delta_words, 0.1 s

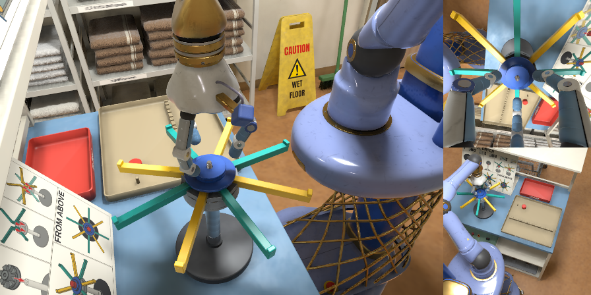R -28 334 373, 1 100 -1, -100 1 -3, 61, tips 0 -39 147, 33 19 147, -33 19 146. Base. Camera 585, -1 66 75, 100 2 0

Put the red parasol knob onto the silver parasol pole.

R left 25 up 23 away 27 ccw 8 open 1i500500500m499500500 B500500500
